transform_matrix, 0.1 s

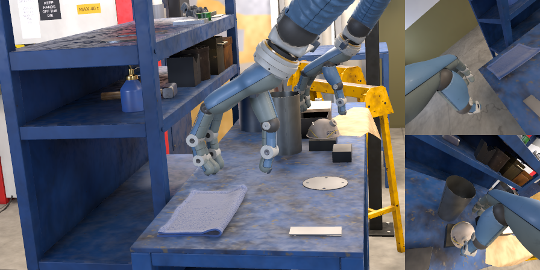R 645 -872 139, 0 0 -100, 90 -44 0, 134, tips 26 -5 198, 37 155 200, 7 155 200, -22 156 194. L 744 111 226, 1 0 -100, -99 13 -1, 80, tips 26 -22 198, 37 -128 200, 7 -128 200, -22 -129 194. Camera 479 1440 600, 24 -94 -22, -97 -23 -8
right matrix: 0.437 0.899 0.000 0.645 0.899 -0.437 0.002 -0.872 0.002 -0.001 -1.000 0.139; gripper: 0.134; thumb: 0.026 -0.005 0.198; index: 0.037 0.155 0.200; middle: 0.007 0.155 0.200; ring: -0.022 0.156 0.194
left matrix: -0.132 -0.991 0.005 0.744 -0.991 0.132 -0.001 0.111 0.000 -0.005 -1.000 0.226; gripper: 0.080; thumb: 0.026 -0.022 0.198; index: 0.037 -0.128 0.200; middle: 0.007 -0.128 0.200; ring: -0.022 -0.129 0.194

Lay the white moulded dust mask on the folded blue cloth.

right matrix: 0.436 0.900 -0.001 0.642 0.900 -0.436 0.001 -0.872 0.001 -0.001 -1.000 0.114; gripper: 0.127; thumb: 0.026 -0.001 0.198; index: 0.037 0.152 0.200; middle: 0.007 0.150 0.200; ring: -0.022 0.151 0.194
left matrix: -0.132 -0.991 0.005 0.744 -0.991 0.132 -0.001 0.112 0.000 -0.005 -1.000 0.226
